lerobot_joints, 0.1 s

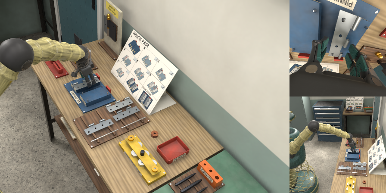R joints 140 14 18 93 -29 -36 39, 872 -171 68, 29 10 -95, 25 95 18, 61. Torso joints 439. Base. Camera 20 -1196 1216, 59 43 -69, 65 -75 9
{"j1.pos": 140.0, "j2.pos": 13.5, "j3.pos": 17.6, "j4.pos": 92.6, "j5.pos": -28.5, "j6.pos": -36.0, "j7.pos": 39.3, "grip.pos": 55, "t1.pos": 438.9, "forward.pos": 0.0, "left.pos": 0.0, "turn_left.pos": 0.0}

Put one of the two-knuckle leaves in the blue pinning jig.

{"j1.pos": 140.3, "j2.pos": 17.9, "j3.pos": 17.7, "j4.pos": 91.4, "j5.pos": -28.7, "j6.pos": -39.9, "j7.pos": 35.7, "grip.pos": 55, "t1.pos": 438.8, "forward.pos": -0.2, "left.pos": 0.0, "turn_left.pos": 0.0}
